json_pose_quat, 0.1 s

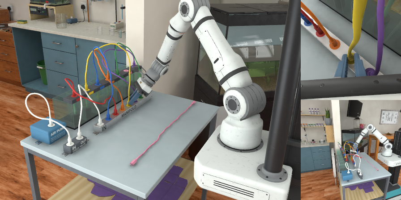R 673 -130 51, 46 46 -76, 71 -71 0, 13. Camera -60 984 671, 44 -79 -42, -87 -50 2
{"arm": {"position": [0.673, -0.130, 0.051], "rotation": [0.131, -0.866, -0.359, -0.322], "gripper": 0.013}}

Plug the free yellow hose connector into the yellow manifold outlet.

{"arm": {"position": [0.674, -0.129, 0.049], "rotation": [0.131, -0.867, -0.359, -0.319], "gripper": 0.026}}
